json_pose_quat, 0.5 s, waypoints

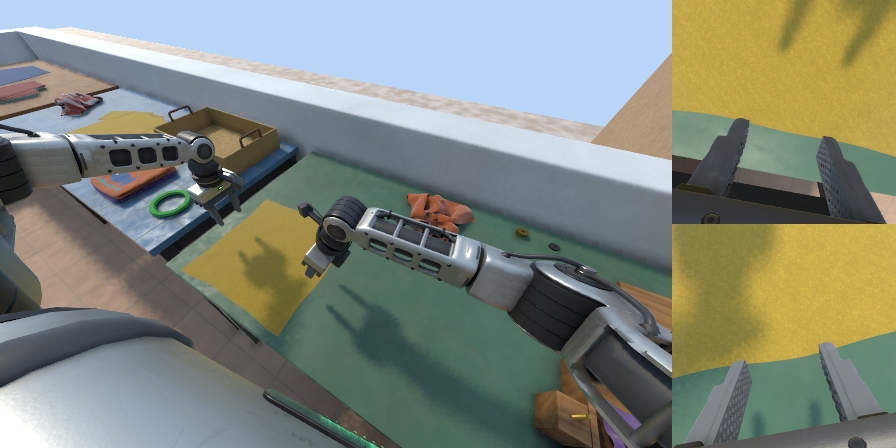R 365 184 81, 5 34 -94, 99 -15 0, 54. L 413 492 84, 0 -1 -100, -99 16 0, 54. Base. Head 23 48. Camera 113 31 549, 62 26 -74, 38 -92 0
{"right": {"position": [0.365, 0.184, 0.081], "rotation": [0.112, -0.748, -0.641, -0.130], "gripper": 0.054}, "left": {"position": [0.413, 0.492, 0.084], "rotation": [0.005, 0.649, -0.760, 0.003], "gripper": 0.054}, "base": [0.000, 0.000, 0.000], "head": [0.394, 0.839]}

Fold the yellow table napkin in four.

{"right": {"position": [0.363, 0.191, 0.065], "rotation": [0.112, -0.747, -0.642, -0.132]}, "left": {"position": [0.413, 0.504, 0.061], "rotation": [0.002, 0.650, -0.760, 0.002]}}
